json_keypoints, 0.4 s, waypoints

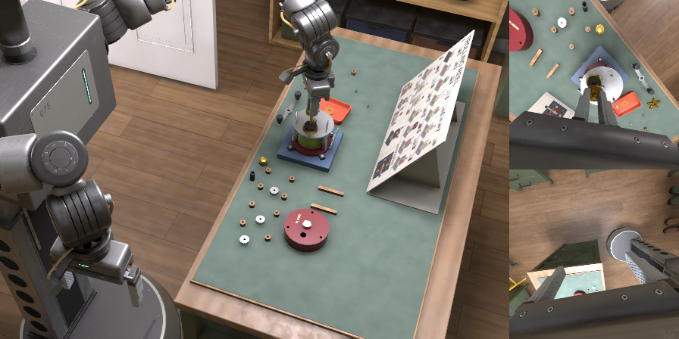R 441 -371 458, 0 0 -100, -99 -10 0, 110. L 552 430 193, 0 0 -100, -53 85 0, 15. Base. Camera 868 -813 1418, -23 61 -76, 93 37 2
{"right": {"points": [440.4, -370.9, 578.1, 505.1, -364.4, 458.1, 375.9, -377.9, 458.0]}, "left": {"points": [552.0, 429.8, 313.2, 542.7, 444.9, 193.3, 561.1, 415.3, 193.2]}, "base": [0.0, 0.0, 0.000]}

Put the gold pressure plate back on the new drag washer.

{"left": {"points": [552.5, 430.3, 303.0, 544.8, 442.7, 183.1, 560.0, 418.3, 183.0]}}
